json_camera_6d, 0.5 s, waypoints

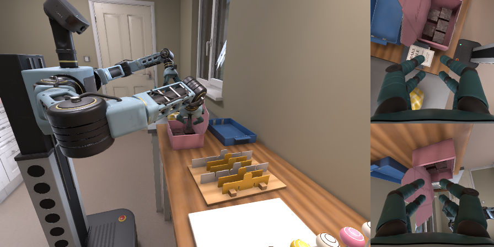R 20 -22 720, 0 34 94, -99 -9 3, 27, tips 19 -22 131, 19 21 131, -19 22 131, -19 -22 131. L -72 -211 1055, 19 98 -5, -88 15 -46, 28, tips 19 22 131, 19 -22 131, -19 -22 131, -19 22 131. Base. Camera 420, 1 -94 -35
{"right": {"position": [0.020, -0.022, 0.720], "rotation": [-0.100, 0.935, -0.341, -0.995, -0.095, 0.033], "gripper": 0.027, "thumb": [0.019, -0.022, 0.131], "index": [0.019, 0.021, 0.131], "middle": [-0.019, 0.022, 0.131], "ring": [-0.019, -0.022, 0.131]}, "left": {"position": [-0.072, -0.211, 1.055], "rotation": [0.440, -0.129, -0.889, -0.878, 0.147, -0.456], "gripper": 0.028, "thumb": [0.019, 0.022, 0.131], "index": [0.019, -0.022, 0.131], "middle": [-0.019, -0.022, 0.131], "ring": [-0.019, 0.022, 0.131]}, "base": [0.000, 0.000, 0.000]}

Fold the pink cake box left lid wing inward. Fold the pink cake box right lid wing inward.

{"right": {"position": [0.111, -0.013, 0.733], "rotation": [0.104, 0.974, -0.201, -0.993, 0.091, -0.071], "gripper": 0.028, "thumb": [0.019, -0.022, 0.131], "index": [0.019, 0.022, 0.131], "middle": [-0.019, 0.022, 0.131], "ring": [-0.019, -0.022, 0.131]}, "left": {"position": [0.035, -0.194, 1.046], "rotation": [0.191, -0.166, -0.967, -0.955, 0.197, -0.222], "gripper": 0.028, "thumb": [0.019, 0.022, 0.131], "index": [0.019, -0.022, 0.131], "middle": [-0.019, -0.022, 0.131], "ring": [-0.019, 0.022, 0.131]}, "base": [0.000, 0.000, 0.000]}
